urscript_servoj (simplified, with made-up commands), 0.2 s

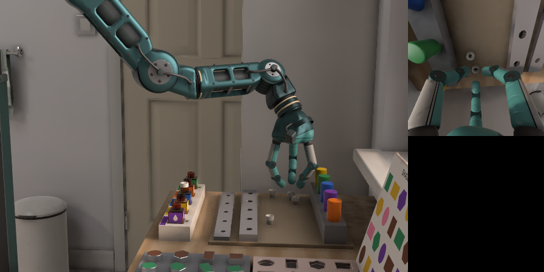R joints -22 32 61 -35 -73 -117, 577 132 54, 0 0 -100, -80 60 0, 28, tips 0 -22 152, 19 11 152, -19 11 153. Torso joints 704. Base. Camera 471 -1232 422, -7 98 -19, 100 7 0
servoj([-0.3758, 0.5591, 1.0616, -0.6086, -1.2698, -2.0394])
rq_move(207)
set_thumb([0.000, -0.022, 0.152])
set_index([0.019, 0.011, 0.152])
set_middle([-0.019, 0.011, 0.153])
set_torso([0.704])
set_base([0.000, 0.000, 0.0000])

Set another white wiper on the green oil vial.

servoj([-0.3740, 0.5670, 0.9787, -0.6233, -1.2079, -1.9954])
set_middle([-0.020, 0.011, 0.153])
set_base([0.000, 0.000, -0.0003])
